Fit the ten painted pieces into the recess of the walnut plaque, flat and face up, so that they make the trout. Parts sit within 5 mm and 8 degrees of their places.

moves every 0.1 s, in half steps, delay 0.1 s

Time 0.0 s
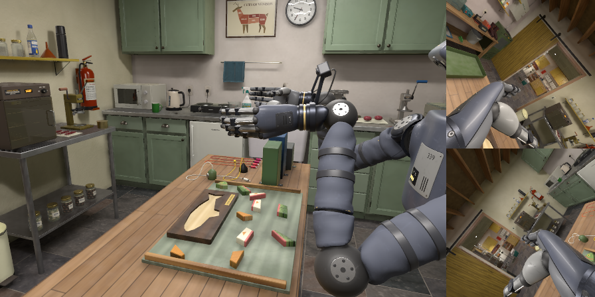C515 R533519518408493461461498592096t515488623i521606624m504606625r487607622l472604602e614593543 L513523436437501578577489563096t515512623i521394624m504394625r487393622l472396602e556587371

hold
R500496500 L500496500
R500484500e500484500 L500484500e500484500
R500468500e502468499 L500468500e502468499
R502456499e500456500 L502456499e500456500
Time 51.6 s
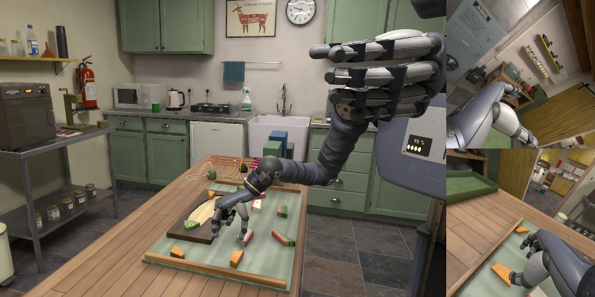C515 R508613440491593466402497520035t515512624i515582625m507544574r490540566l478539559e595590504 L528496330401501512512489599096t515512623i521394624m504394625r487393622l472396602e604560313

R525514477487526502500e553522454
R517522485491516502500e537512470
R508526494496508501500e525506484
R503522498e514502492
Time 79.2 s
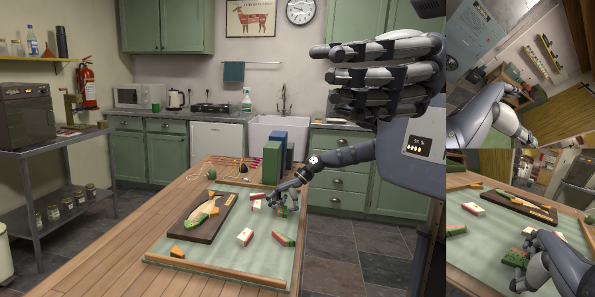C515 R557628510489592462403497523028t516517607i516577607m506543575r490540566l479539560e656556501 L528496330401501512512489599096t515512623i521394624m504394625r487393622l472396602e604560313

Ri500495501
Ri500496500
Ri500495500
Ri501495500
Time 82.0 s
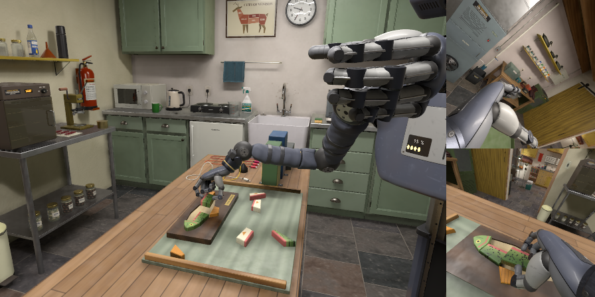C515 R486617503488592463403498525019t517523607i518569608m506545563r490543557l478542552e596580518 L528496330401501512512489599096t515512623i521394624m504394625r487393622l472396602e604560313

R500508500t499502499i500497499m500500501
Rt499501499m500499503r500499502l501499501
Rt500501499m500499504l501499502
Rr500499503
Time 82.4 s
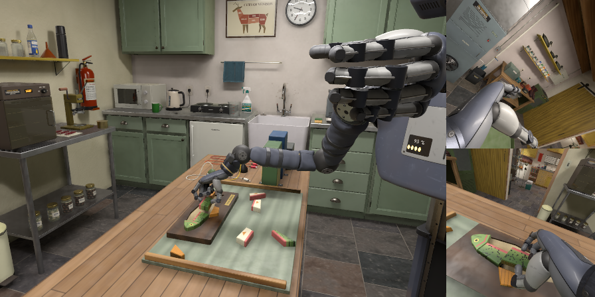C515 R486618503488592463403497525018t516523607i517569608m506544566r490542558l479541553e596580517 L528496330401501512512489599096t515512623i521394624m504394625r487393622l472396602e604560313

hold
R503500500501502502500
R503502500507504502500
R503504500512506503500
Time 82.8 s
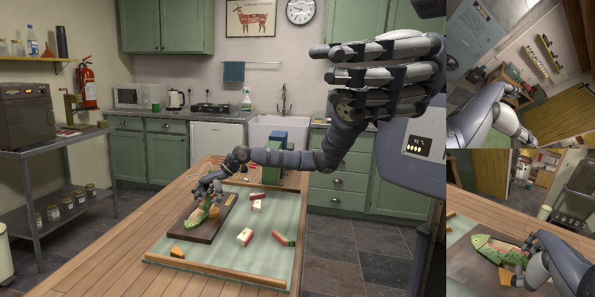C515 R486618504487592464404496526018t517523607i517569608m506544567r490542560l479541554e597581517 L528496330401501512512489599096t515512623i521394624m504394625r487393622l472396602e604560313

R502510499510504503500
R502516499
R500514497m500500501l500500501
R498510494
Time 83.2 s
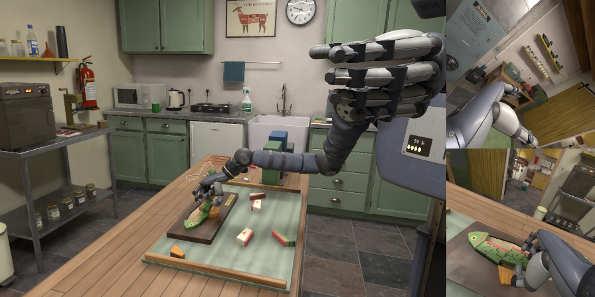C515 R487621503484594469404493528018t517523607i517569608m506544567r490542560l478541554e598582515 L528496330401501512512489599096t515512623i521394624m504394625r487393622l472396602e604560313

R499508496
R500508497
R500508500
R500506500
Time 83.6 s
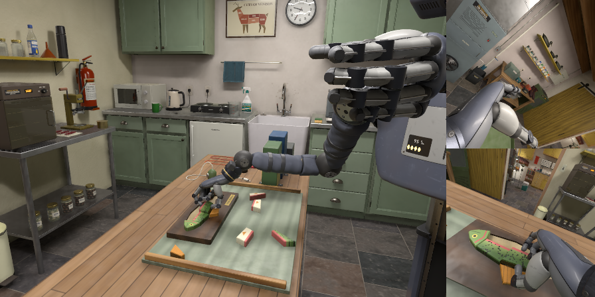C515 R486623503485594469404493528018t517523607i517569608m506544568r490542560l478541555e597583514 L528496330401501512512489599096t515512623i521394624m504394625r487393622l472396602e604560313

hold
hold
Ri500497499
R500502500t500501500i500499500
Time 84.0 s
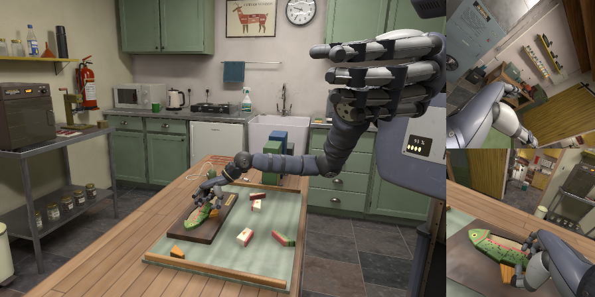C515 R486623503485594469404493528018t517523606i517569608m506544568r490542560l478541555e597583514 L528496330401501512512489599096t515512623i521394624m504394625r487393622l472396602e604560313

Rt500499500i500501500
Rt500497500i500502500
Rt500496501i500504500
Rt499495501
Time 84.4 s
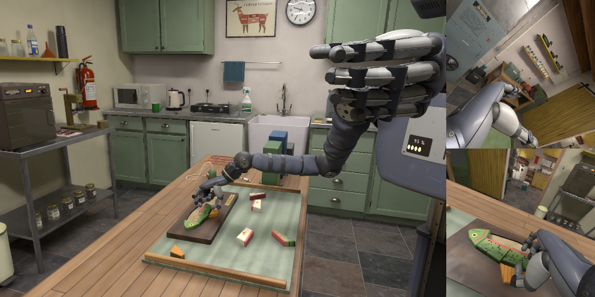C515 R486623503485594469404494528020t517522606i517571608m506544568r490542560l478541555e597583514 L528496330401501512512489599096t515512623i521394624m504394625r487393622l472396602e604560313

hold
hold
Rt499497500
R500492500
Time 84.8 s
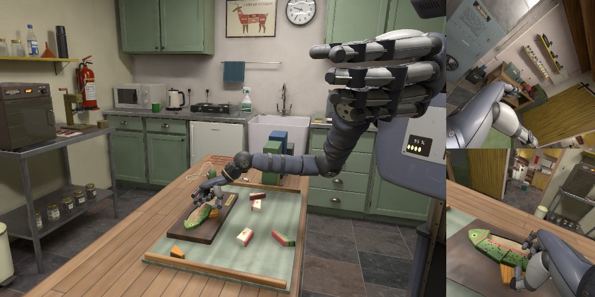C515 R486623503485594469404494528025t516519606i517574609m506544568r490542560l478541555e597583514 L528496330401501512512489599096t515512623i521394624m504394625r487393622l472396602e604560313

R502480499t499497500
R500464500t500501500i500501499m500500502r500500501l500500501
R500458500t501502500m500500504r500500502l501499503
R500468500m500500505l501498503
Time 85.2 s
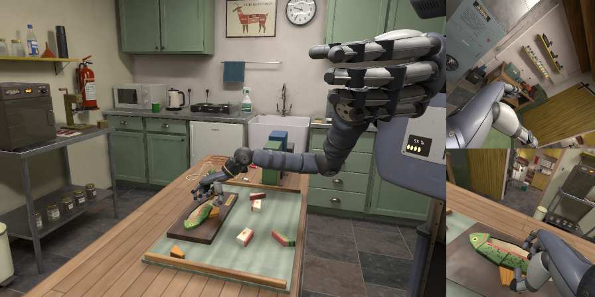C515 R486617503484594469404493528025t516519606i517574608m506544570r490542561l478540556e597582516 L528496330401501512512489599096t515512623i521394624m504394625r487393622l472396602e604560313

R500484500t500501500r500500502l501499503
R500494500m500500502r500500502
Rm500500501r500500502l500500502
hold
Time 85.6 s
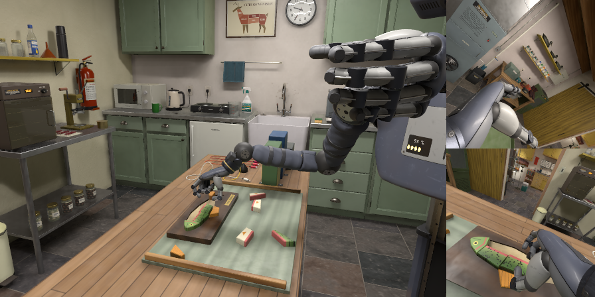C515 R486615503484594469404493528025t516519606i517575608m506544574r490541564l478539559e597581516 L528496330401501512512489599096t515512623i521394624m504394625r487393622l472396602e604560313

Rm500500501r500499501
hold
Rt501498504i499503506
Rt503491513i498513514r500500501
Rt501480517i498524516
Rt498473512i500525509r500500501
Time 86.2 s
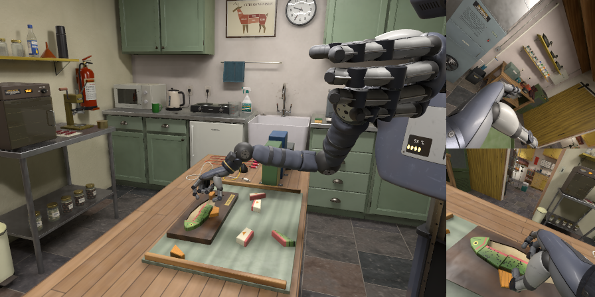C515 R486615503485594469404493528049t518505622i514595624m506544574r490541566l478539560e597581516 L528496330401501512512489599096t515512623i521394624m504394625r487393622l472396602e604560313

Rt500479504
Rt498489500i501506499
Rt498495499
hold
